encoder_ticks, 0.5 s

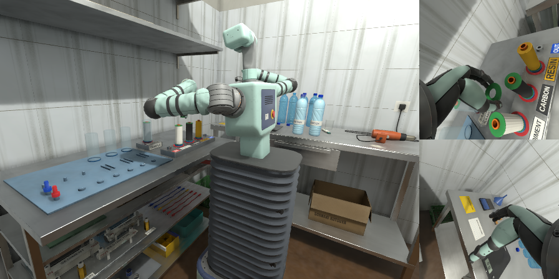R joints 110 139 -80 135 -140 118 -145, 270 -506 314, 0 0 -100, 50 -87 1, 81, tips 13 -10 103, 18 89 104, 3 90 105. L joints 80 30 -52 111 88 -111 92, 453 -45 205, -1 0 -100, -86 51 1, 39, tips 12 -13 104, 20 -64 105, 5 -65 105. Torso joints 254. Base. Camera -303 924 393, 49 -83 -26, -86 -52 3
3295,3629,1135,3589,455,3396,398,81,13,-10,103,18,89,104,3,90,105,2955,2385,1456,3309,3052,788,3094,39,12,-13,104,20,-64,105,5,-65,105,254,0,0,2048

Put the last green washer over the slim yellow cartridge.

3295,3629,1138,3589,456,3398,396,81,13,-10,103,18,89,104,3,90,105,3056,2170,1448,3077,3002,849,2987,24,12,-18,104,19,-62,105,5,-62,104,253,0,0,2048
